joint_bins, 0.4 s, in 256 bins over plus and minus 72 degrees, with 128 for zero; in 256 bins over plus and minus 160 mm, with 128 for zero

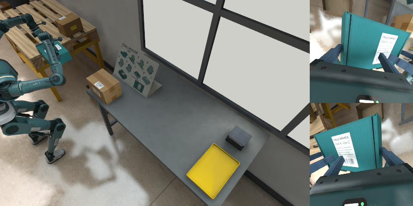R joints 87 32 -51 101 94 -103 71, 457 -89 288, 17 37 -91, -1 -92 -38, 110. L joints 107 36 -81 94 112 -84 58, 470 71 286, 10 -39 -91, -11 -92 38, 110. Torso joints 303. Base. Camera 96 -1501 1234, 44 43 -79, 69 -73 -1

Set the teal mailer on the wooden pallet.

128 128 128 128 128 128 128 255 128 128 128 128 128 128 128 255 128 123 169 128
